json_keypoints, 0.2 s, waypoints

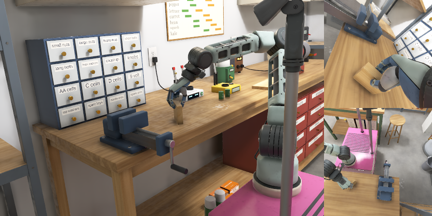R 603 136 973, 0 0 -100, 57 82 0, 19, tips 14 26 103, 19 57 105, 4 57 104, -8 34 50, -18 34 45. Camera -209 1008 1297, 70 -67 -27, -70 -71 -7
{"arm": {"points": [602.4, 135.8, 1092.6, 591.4, 120.5, 972.6, 613.6, 152.1, 972.7], "thumb": [13.6, 26.0, 103.5], "index": [18.9, 57.3, 104.8], "middle": [4.5, 56.9, 104.4], "ring": [-8.3, 33.6, 50.5], "little": [-17.9, 33.6, 45.1]}}

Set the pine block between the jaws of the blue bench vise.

{"arm": {"points": [603.0, 135.5, 1102.8, 595.9, 126.5, 982.7, 610.0, 146.3, 982.8], "thumb": [16.1, 48.6, 94.3], "index": [17.8, 44.4, 100.9], "middle": [4.3, 45.6, 99.7], "ring": [-8.3, 33.6, 49.0], "little": [-17.8, 34.5, 43.6]}}
